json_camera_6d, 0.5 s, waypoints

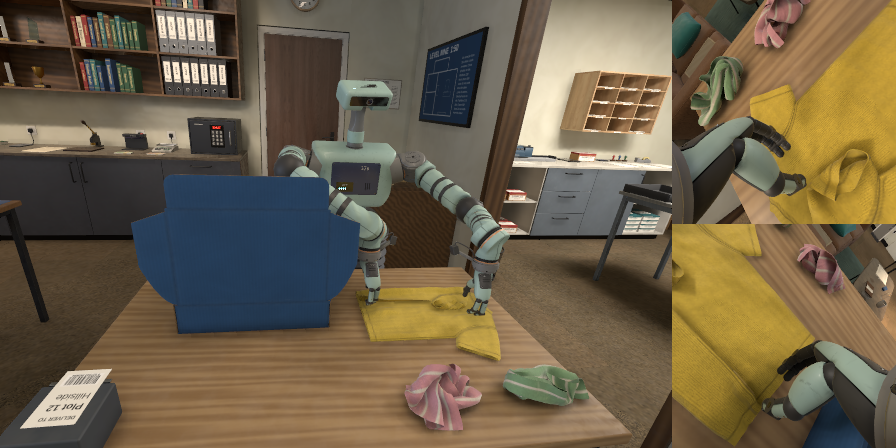R 96 200 934, -10 67 74, 10 74 -66, 36, tips 13 15 104, 18 64 105, 4 63 105. L 374 221 908, -11 61 78, -9 -79 61, 36, tips 13 -15 104, 18 -64 106, 3 -63 105. Base. Camera 566, 5 -94 -35
{"right": {"position": [0.096, 0.200, 0.934], "rotation": [0.990, -0.004, 0.137, 0.095, 0.743, -0.662], "gripper": 0.036, "thumb": [0.013, 0.015, 0.104], "index": [0.018, 0.064, 0.105], "middle": [0.004, 0.063, 0.105]}, "left": {"position": [0.374, 0.221, 0.908], "rotation": [-0.990, 0.000, -0.139, -0.085, -0.789, 0.609], "gripper": 0.036, "thumb": [0.013, -0.015, 0.104], "index": [0.018, -0.064, 0.106], "middle": [0.003, -0.063, 0.105]}, "base": [0.000, 0.000, 0.000]}

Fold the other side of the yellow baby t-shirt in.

{"right": {"position": [0.118, 0.158, 0.855], "rotation": [0.991, -0.004, 0.137, 0.129, 0.361, -0.923], "gripper": 0.036, "thumb": [0.013, 0.015, 0.104], "index": [0.018, 0.064, 0.105], "middle": [0.004, 0.064, 0.105]}, "left": {"position": [0.388, 0.180, 0.831], "rotation": [-0.990, 0.000, -0.140, -0.132, -0.347, 0.929], "gripper": 0.036, "thumb": [0.013, -0.015, 0.104], "index": [0.018, -0.064, 0.106], "middle": [0.004, -0.064, 0.105]}, "base": [0.000, 0.000, 0.000]}
